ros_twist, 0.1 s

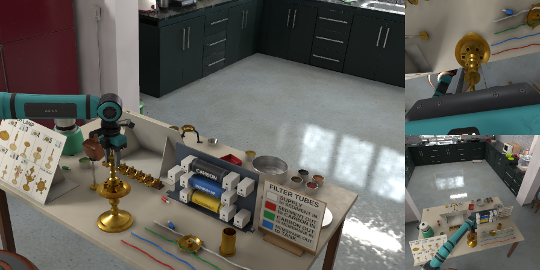R 556 -264 281, 0 0 -100, 33 -94 0, 39. Base. Camera -71 -1615 1173, 54 70 -46, 81 -59 5

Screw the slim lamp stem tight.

twist: {linear: {x: 0.000, y: 0.001, z: -0.005}, angular: {x: -0.02, y: 0.07, z: 2.02}}
gripper: {position: 0.039}
cmd_vel: {linear: {x: 0.000, y: 0.000}, angular: {z: 0.00}}
